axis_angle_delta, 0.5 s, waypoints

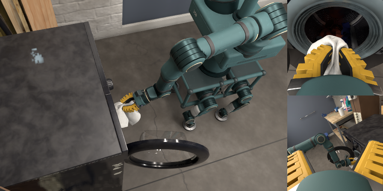R 493 -201 1140, 28 96 -7, 92 -29 -25, 87. L 614 164 588, 90 -2 -43, -2 -100 0, 9. Camera 794 691 1714, -22 -43 -87, -95 31 8

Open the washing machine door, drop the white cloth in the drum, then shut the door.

right position: 0.0 0.0 0.0
left position: 0.6 0.0 -0.2; rotation: -0.72 -0.11 0.69 0.1; gripper: 0.8
